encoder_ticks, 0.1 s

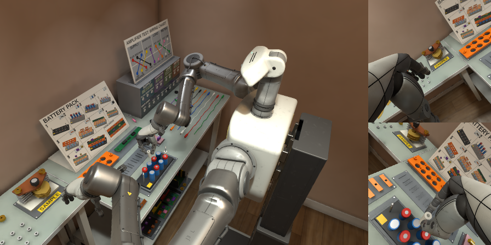R joints 79 40 -92 133 44 -77 102, 483 17 149, -17 1 -99, 95 28 -16, 4, tips 16 35 134, 17 63 135, 7 48 70, -11 46 62. L joints -15 97 6 144 54 -58 64, 464 402 247, 0 0 -100, -100 0 0, 104, tips 9 10 133, 25 -112 135, 7 -113 135, -11 -113 131. Torso joints 753. Base. Camera -19 739 1013, 33 -71 -62, -89 -46 5
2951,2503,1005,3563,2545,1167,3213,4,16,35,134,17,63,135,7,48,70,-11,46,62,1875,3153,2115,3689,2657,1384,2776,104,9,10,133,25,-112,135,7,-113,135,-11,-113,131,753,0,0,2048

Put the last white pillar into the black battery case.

2924,2420,1003,3552,2441,1123,3295,0,15,42,132,18,56,133,7,48,69,-11,45,63,1876,3153,2114,3689,2656,1384,2777,104,9,10,133,25,-112,135,7,-113,135,-11,-113,131,753,0,0,2048
